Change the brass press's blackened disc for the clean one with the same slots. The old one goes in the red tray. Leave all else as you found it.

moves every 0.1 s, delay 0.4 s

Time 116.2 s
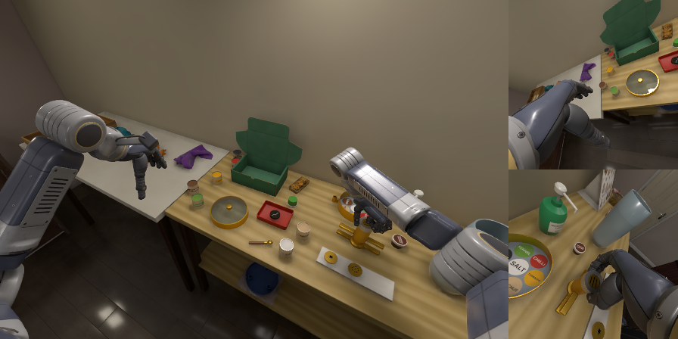C540 R588640353500600500588500453037t506520623i525571625m506573624r490543556l478541551e593589294 L434595356500600500491500400096t515512623i521394624m504394625r487393622l472396602e390592285

hold
Rt511540486
hold
hold
hold
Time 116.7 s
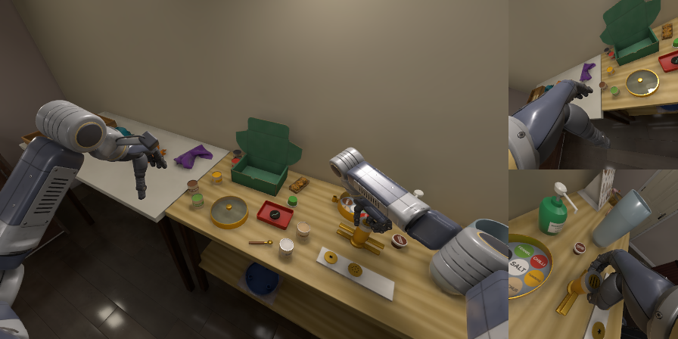C540 R588640353500600500588500453037t505520623i525571625m506573624r490543556l478541551e593589294 L434595356500600500491500400096t515512623i521394624m504394625r487393622l472396602e390592285

hold
hold
hold
hold
hold
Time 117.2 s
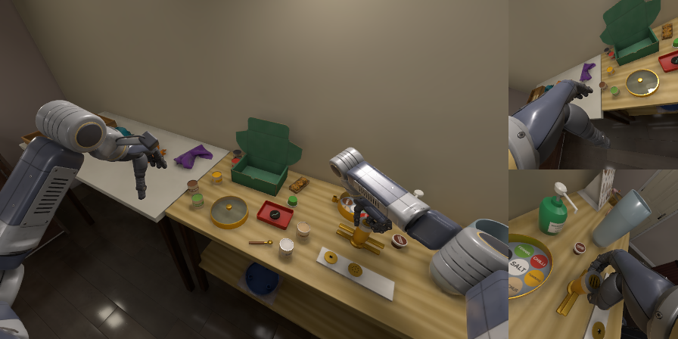C540 R588640353500600500588500453037t504520623i525570625m506573624r490543556l478541551e593589294 L434595356500600500491500400096t515512623i521394624m504394625r487393622l472396602e390592285

hold
hold
hold
hold
hold
hold
hold
Rt512539487i497481495m499481494
hold
hold
hold
hold
Rt511538488i496482495m500482494
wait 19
R501506498500498501500t507524495i498488497m500489497
R501504498500495501500t501504500i500498500m500498500
R501502499499495501500t500499500i500501500m500501500
R501499499499497500500t500498500i500503500m500503500
R500497499t500498500i500504500m500504500
R500496498500499500500t502494500i500506500m500506500r500499501l500499501e501494502
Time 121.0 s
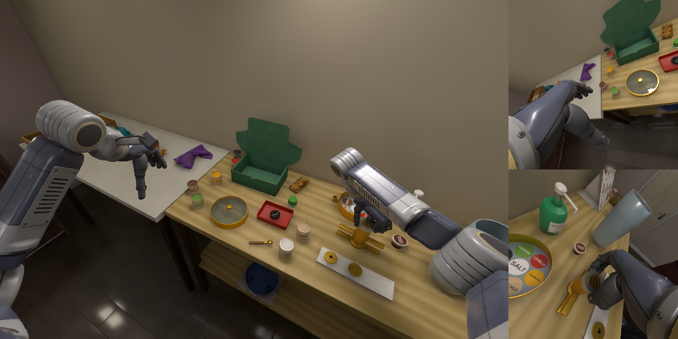C540 R588640353500600501589500455038t504519623i525570625m506573624r490543556l478541551e594589293 L434595356500600500491500400096t515512623i521394624m504394625r487393622l472396602e390592285

R500496498t508486500i499514500m500514500r500498504l501498503
R501496499t509487501i499514501m500513501r500499503l500498505
R501487499t508492501m500508501r500499507e503485503
R500474499t504498501e507467505
R499463496500497500500t503501501i500501500l500501503e510455504
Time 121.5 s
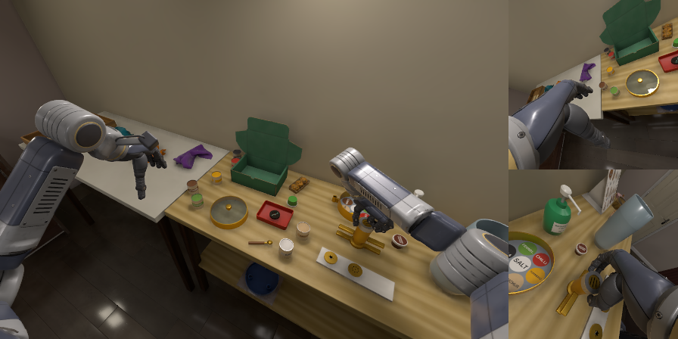C540 R588639352500600500591500459050t504513623i525576625m506579625r490542557l478541551e594588293 L434595356500600500491500400096t515512623i521394624m504394625r487393622l472396602e390592285

R496457493500493500500t502501500r500500502e512452498
R493457486500485500500r500500502l501500502e515454492 Le501501501
R490462480500478500500e517454485
R490470477499477500500l500500501e515453481
R490476478499478501500l500500501e511459481
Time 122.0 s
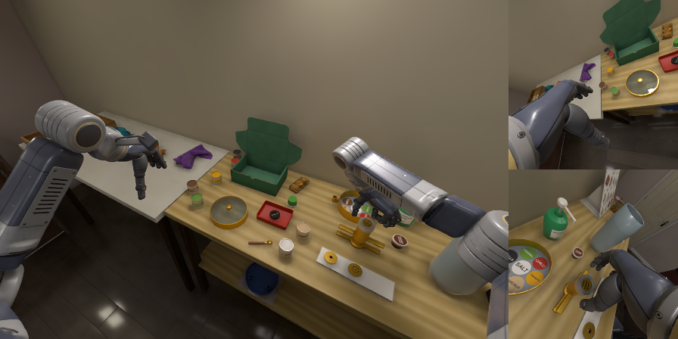C540 R588629352500600500592500461072t514503624i524589626m506590626r490541564l478539556e597575294 L434595356500600500491500400096t515512623i521394624m504394625r487393622l472396602e390592285

R491482482499481501500e509475484
R493486486500485500500e509492488
R497492492500492500500
hold
hold
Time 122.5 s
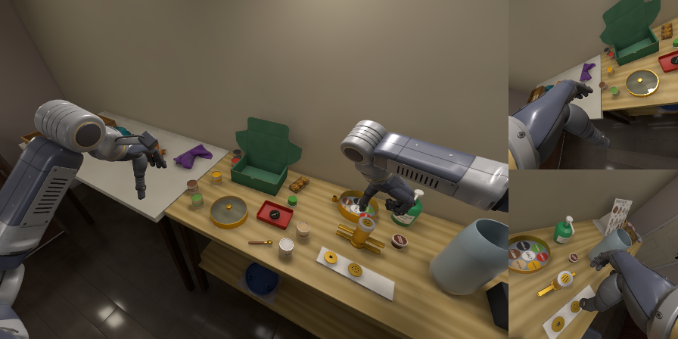C540 R582609342500600500600500500071t515504624i524589626m506590626r490541566l478539559e607548284 L434595356500600500491500400096t515512623i521394624m504394625r487393622l472396602e390592285

hold
hold
hold
hold
hold
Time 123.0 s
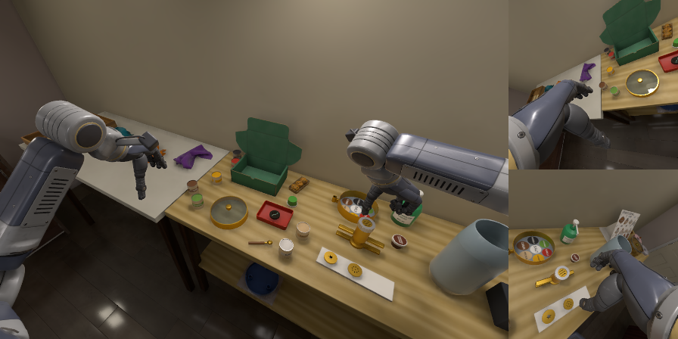C540 R581607339500600500599500510071t515504624i524589626m506590626r490541566l478539559e608548282 L434595356500600500491500400096t515512623i521394624m504394625r487393622l472396602e390593285

hold
hold
hold
hold
hold
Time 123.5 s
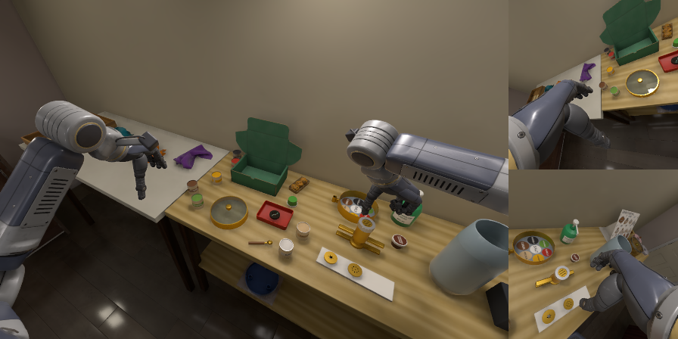C540 R581607339500600500599500510071t515504624i524589626m506590626r490541566l478539559e608548282 L434595356500600500491500400096t515512623i521394624m504394625r487393622l472396602e390593285

hold
hold
hold
hold
hold
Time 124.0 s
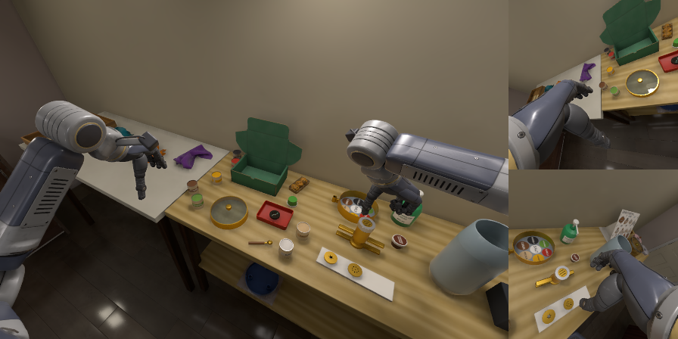C540 R581607339500600500599500510071t515504624i524589626m506590626r490541566l478539559e608548282 L434595356500600500491500400096t515512623i521394624m504394625r487393622l472396602e390593285

done
